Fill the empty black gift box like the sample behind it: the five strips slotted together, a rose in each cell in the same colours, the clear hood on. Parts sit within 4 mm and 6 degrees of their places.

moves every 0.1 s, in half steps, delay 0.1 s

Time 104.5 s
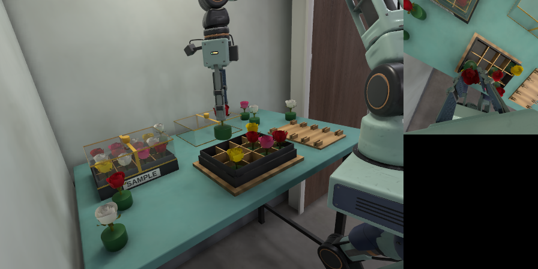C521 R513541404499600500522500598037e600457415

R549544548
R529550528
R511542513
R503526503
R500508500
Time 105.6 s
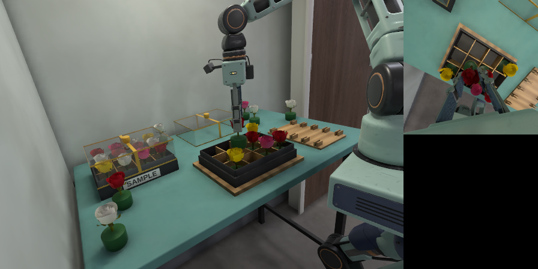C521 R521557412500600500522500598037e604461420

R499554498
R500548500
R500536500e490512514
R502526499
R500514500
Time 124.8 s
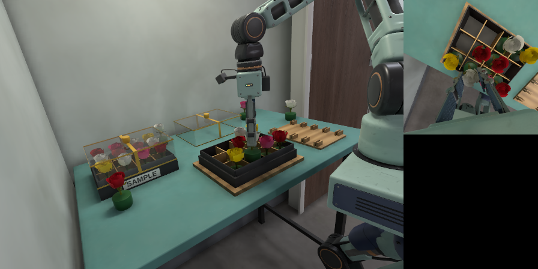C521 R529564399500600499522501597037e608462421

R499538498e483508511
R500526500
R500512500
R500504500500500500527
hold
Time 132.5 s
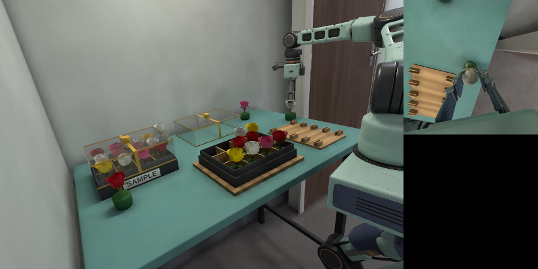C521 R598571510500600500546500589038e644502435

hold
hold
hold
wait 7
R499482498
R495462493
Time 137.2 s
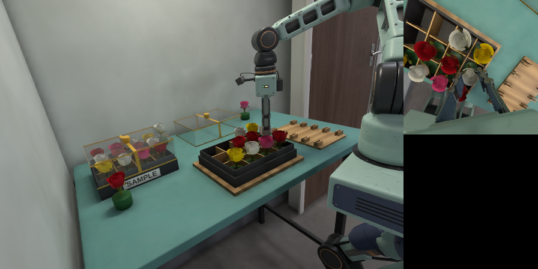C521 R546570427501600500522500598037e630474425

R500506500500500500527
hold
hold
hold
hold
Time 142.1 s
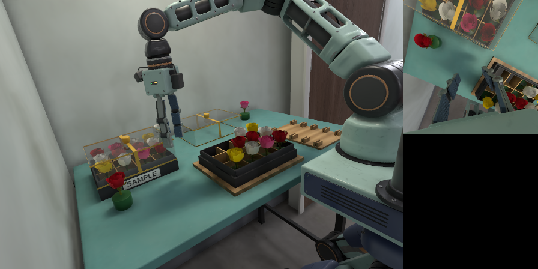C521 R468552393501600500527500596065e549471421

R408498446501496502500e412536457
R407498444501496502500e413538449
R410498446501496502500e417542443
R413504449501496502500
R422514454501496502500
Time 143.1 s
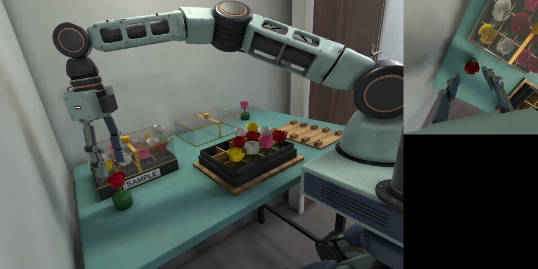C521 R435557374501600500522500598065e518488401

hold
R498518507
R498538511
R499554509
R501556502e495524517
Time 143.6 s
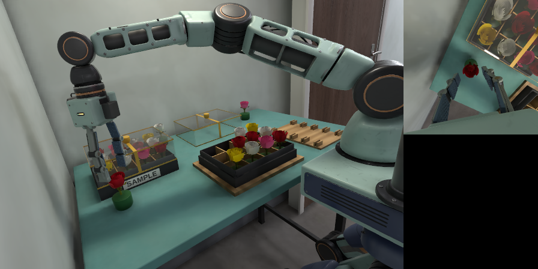C521 R435564375501600500522500598065e518490402

R502546499
R500532500
R500514500
hold
hold
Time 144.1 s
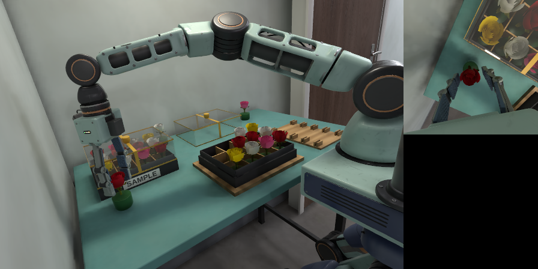C521 R435571375501600500522500598065e517493404

R500500500500500500473
hold
hold
hold
hold
hold
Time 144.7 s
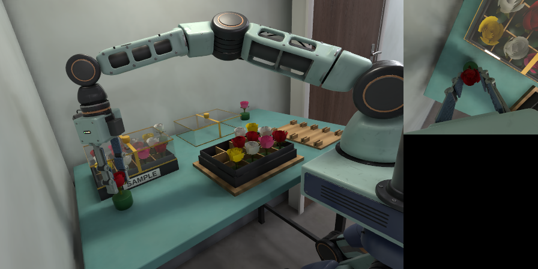C521 R435571375501600500522500598040e517493404

hold
hold
R503482501
R506462506
R523440515
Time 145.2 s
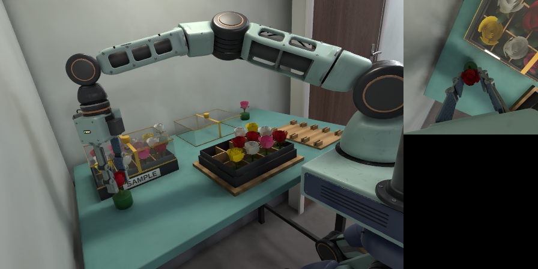C521 R435569376501600500522500598038e518491404

R542430527
R564434541e562446548
R578448550e576448557
R584466555e581450553
R588476555e588454549
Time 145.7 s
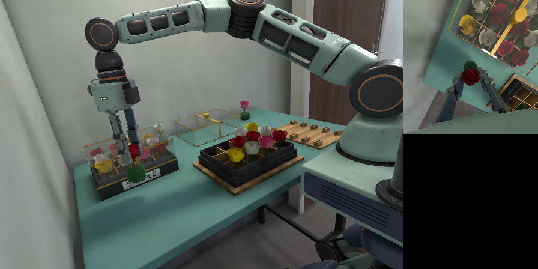C521 R451553385500600500522500598038e536477416

R591482558e593458545
R591486558e593462539
R591486558499500498500e595466533
R591486558e597470526
R590486559e597474520
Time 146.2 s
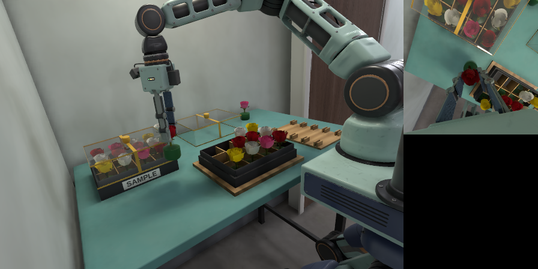C521 R475549400500600500522500598038e562467425

R591486558e597478516
R586494556500500500500e592484513
R577504548e581492511
R553518534
R526528518
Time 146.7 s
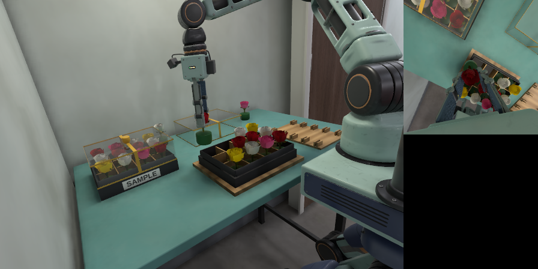C521 R498548414499600500522500597038e585463428

R509522507
hold
hold
hold
R499518503
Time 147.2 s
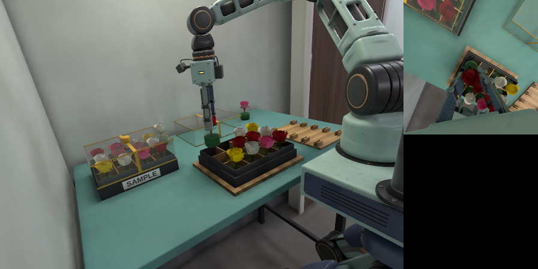C521 R500552416500600500522500598038e585464429

R498538505
R498550505
R501552502e487518516
R500550500e487518516
R499544498e487514511
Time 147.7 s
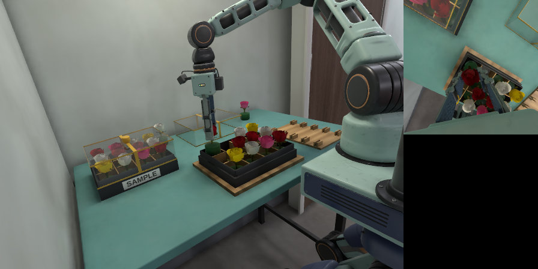C521 R500563416500600499522500598038e582467432

R500534500e490510508
R500524500e492510507
Re497504503
R500502500500500500526
hold
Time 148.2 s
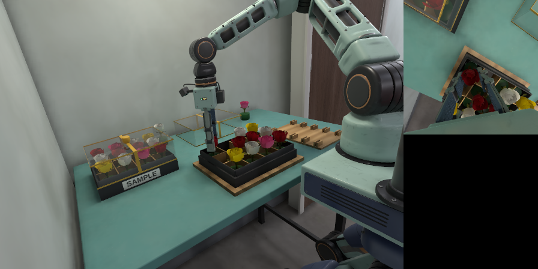C521 R500570416500600500522500598038e580469434

hold
hold
hold
hold
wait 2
R500478500
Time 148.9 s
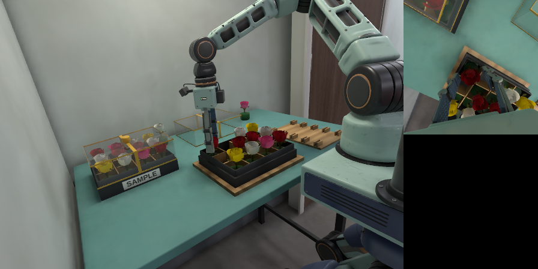C521 R500570416500600500522500598064e580469434

R500454500
R499424503
R491410510500502500500e517480481
R469418532503508503500e500490489
R448440555504514505500e478502497
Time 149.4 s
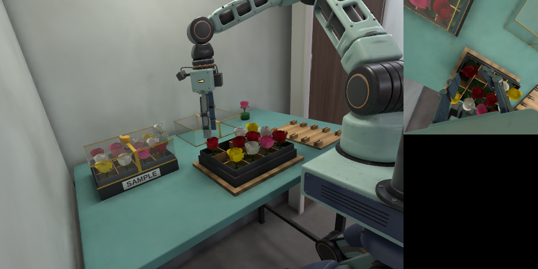C521 R498552418499600500523500597064e584464429

R434464569502518506500e462512505
R428484577503520508500e453520511
R423496581505520509500e447526513
R423500581507520508500e445530514
R423500581506520511500e445532512
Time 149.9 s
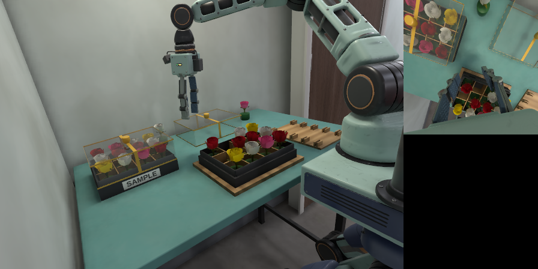C521 R480545438494600504540499592064e570470432

R423500581506520511500e443534508
R424500583508520510500e437538504
R423502581508522510500e434542501
R424504579506522511500
R425510581506520511500
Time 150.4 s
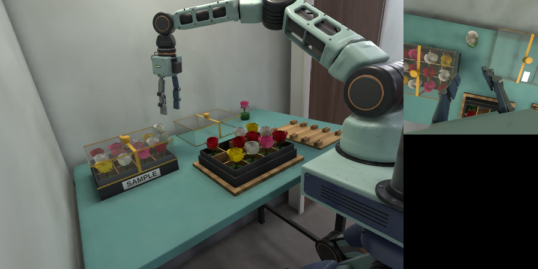C521 R460545460487599510557499582064e552482433

R429528575507518508500
R439544565507516508500
R460550542505512507500
R482544521
R495524508
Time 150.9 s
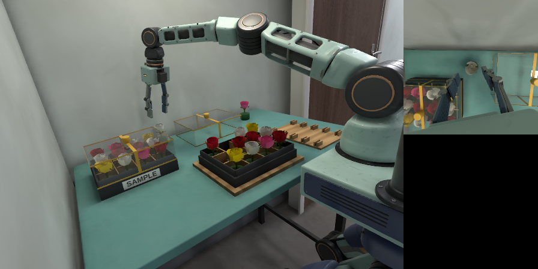C521 R445554475483597515567500574064e538495431

R496510501503500501500
hold
hold
R499518504
R496540508
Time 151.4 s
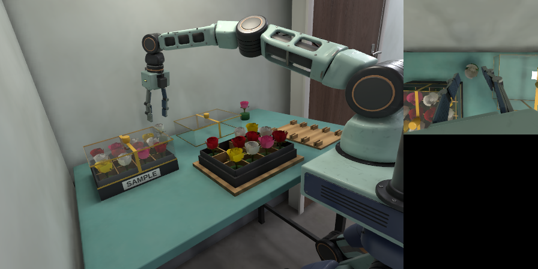C521 R445556476483597516567500574064e538495432

R498556507e504526516
R499556503
R500546500
R499532498
R501516497
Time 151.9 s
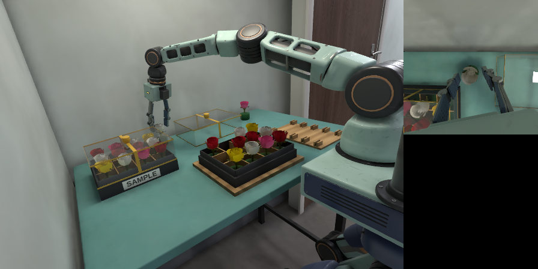C521 R444569477483597516567500574064e539500435

hold
R501500502
R500500500500500500474
R500500500
hold
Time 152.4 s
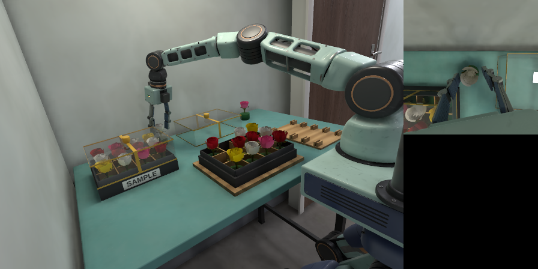C521 R445571477483597516567500574060e539500435

hold
hold
hold
R500500500500500500497
hold
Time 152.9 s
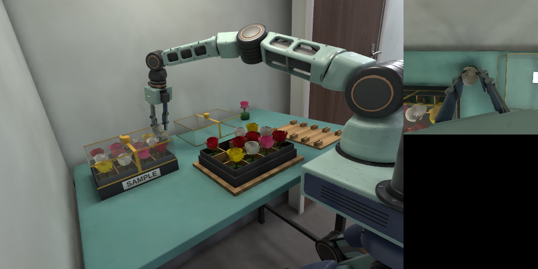C521 R445570477483597516567500574039e539500435

hold
hold
hold
R502484499
R504464494500502500500
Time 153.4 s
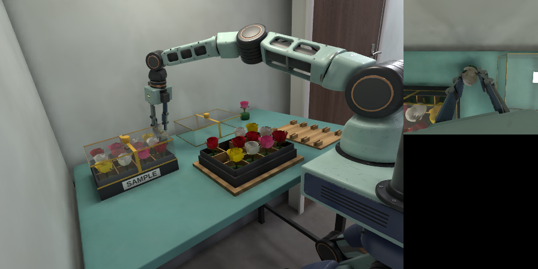C521 R445569477483597516567500574037e539500435

R515440482500508500500
R527426469500514500500
R540426453500520500500e547432496
R552436438498524501500
R560452431497526499500
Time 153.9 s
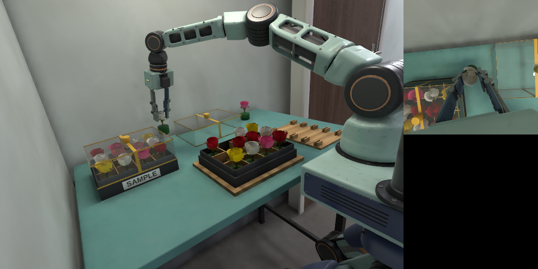C521 R453552467484597519577500563037e549484433

R564460425499530498500
R564468424499530498500e551432471
R564472424497530499500e550440467
R566472425497532499500e547440459
R567472422497532499500e544442452
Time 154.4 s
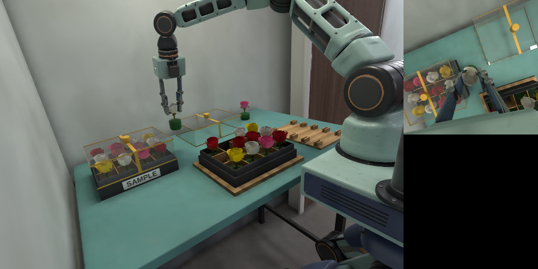C521 R471543447490597523592500539037e564464423

R566472423497532499500e542444446
R567472422497532497500e540446441
R567470420497532497500e541450436
R567472420497532499500e542452427
R567470420497532499500e543454418
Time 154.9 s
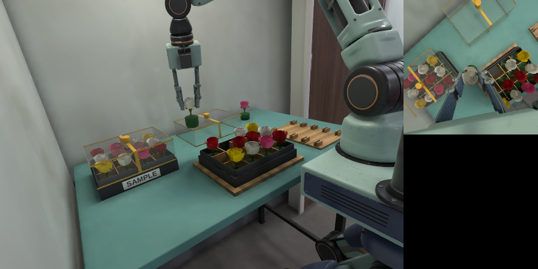C521 R489536425497597524600500510037e576449406

R563472426499530498500e539460414
R554480438499526498500
R545486448497520499500
R537490455497518499500e521482430
R536506457497518499500e519492463
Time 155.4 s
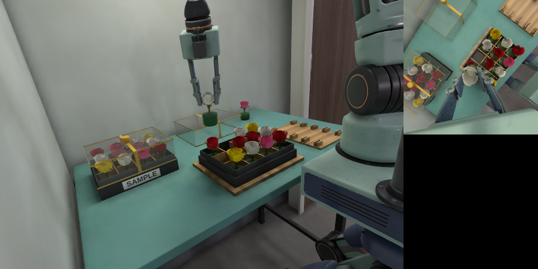C521 R502531409503597524599500487037e585441382

R534528460499516498500e516498492
R526544471499510498500e502498489
R512554485e486496473
R502558495498502501500e482502502
R499554498e483508536
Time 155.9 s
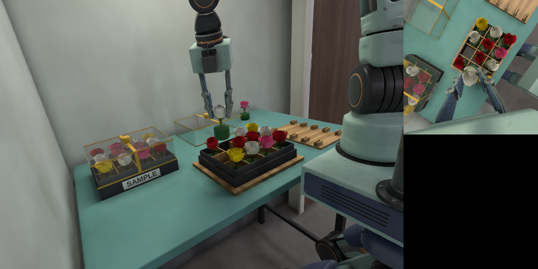C521 R508543403506597524598500479037e584440379

R501550502e482508543
R498532501500500500500e486506526
hold
R500500500
hold
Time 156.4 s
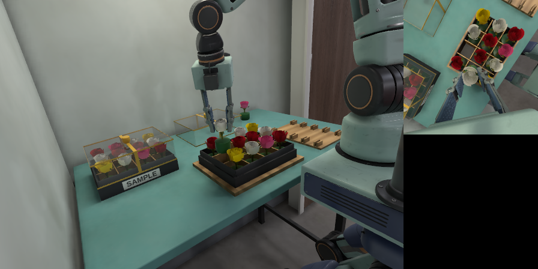C521 R508550403506597523598500478037e582442385

hold
R499514503
R498532505
R498548505
R501556502
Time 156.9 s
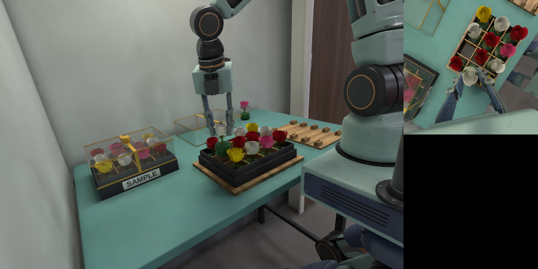C521 R507557404506597523598500478037e579443391

R501556497e471518543
R501552497
R500542500
R500530500
R500516500
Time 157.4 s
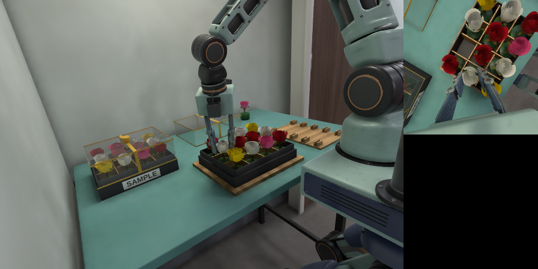C521 R507569404505597524598500479037e572447399

R500506500500500500527
hold
hold
hold
hold
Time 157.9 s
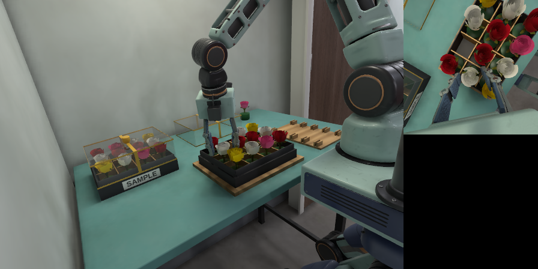C521 R508570404505597524598500479064e571448400

hold
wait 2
R500480500
R501456502
R501428504e541478460
R502412510e548476446
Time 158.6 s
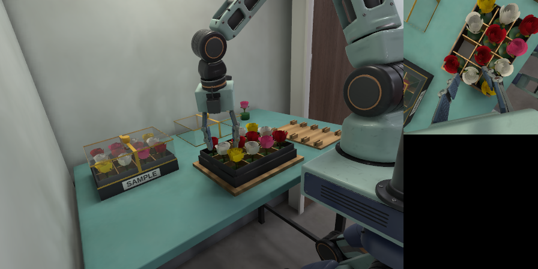C521 R508561404505597523598500479064e577444394

R509418537
R517436564
R523462587497500499500
R528484600496500501500
R529498604e520508542
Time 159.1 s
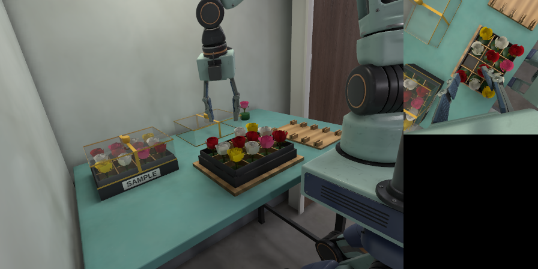C521 R513547421505598521598500479064e586441385

R529502602498500501500
R527502603
R528502600500500500500
R527502599500500500500
R529504602e519526563
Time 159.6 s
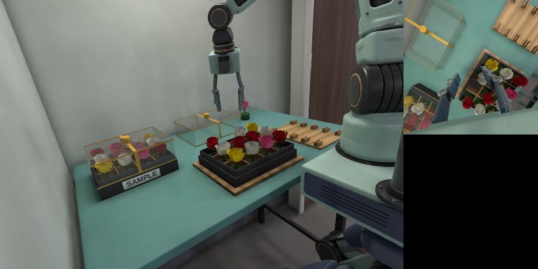C521 R521547449505598519598500479064e591446401

R529504602498502501500
R529502602
R528502600498500501500
R526504601
R529504602500500500500e510540558
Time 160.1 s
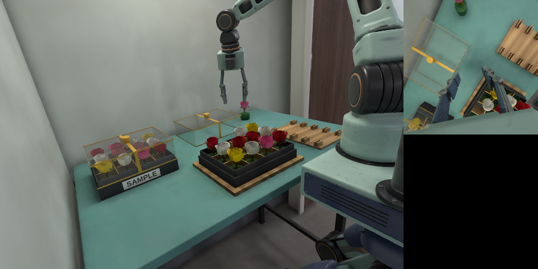C521 R529548476504599516598500478064e595455418

R528502600500500500500e510544556
R528502600e503544554
R526504601498500501500
R526504601
R528504600
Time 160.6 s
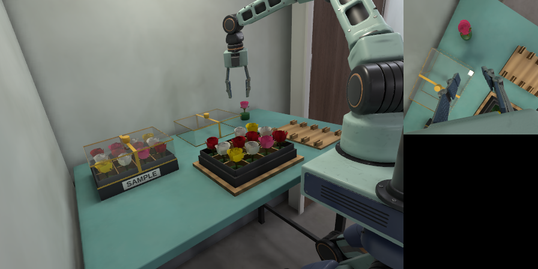C521 R537549504504599513598499478064e596468433

R528502600500500500500
R527504599
R527512597500500500500
R523520587500500500500
R516530562
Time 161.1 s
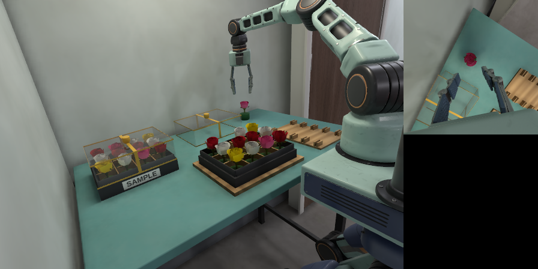C521 R544551529503599511598499478064e587486446

R507532531
R502518512
R499506503
hold
R500498500
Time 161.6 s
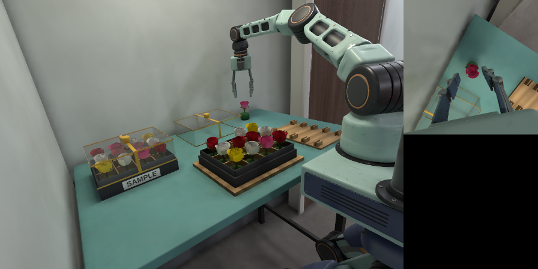C521 R545556533503599512598499478064e585490449

hold
hold
R502520499e515508505
R506540498
R506554498
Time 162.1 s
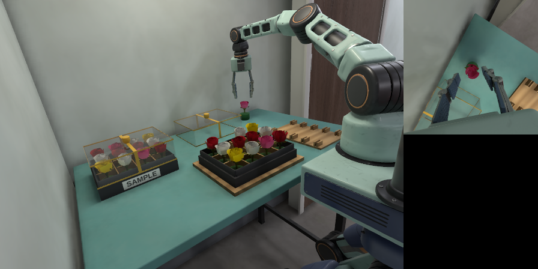C521 R546560533503599512598499478064e588491449

R502554499
R500548500
R500534500
R500516500
hold
